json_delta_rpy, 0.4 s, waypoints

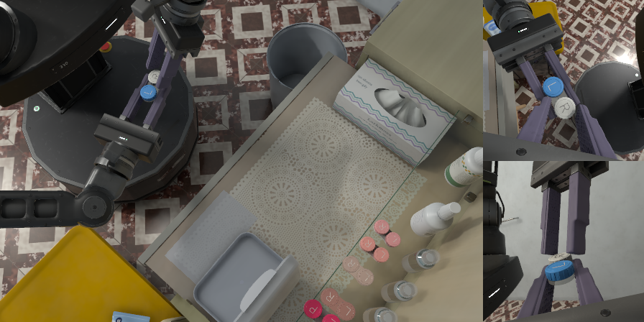R 395 -3 196, -33 95 0, 95 33 0, 28. L 397 9 230, -13 -42 -90, -93 37 -4, 37. Camera 796 -217 961, -22 25 -94, 76 65 0

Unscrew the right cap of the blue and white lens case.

{"right": {"position": {"x": 0.2, "y": -0.3, "z": 0.0}, "grip": 0.00}, "left": {"position": {"x": -0.4, "y": -1.0, "z": -7.9}, "rotation": {"roll": 25.3, "pitch": -7.6, "yaw": -7.7}}}
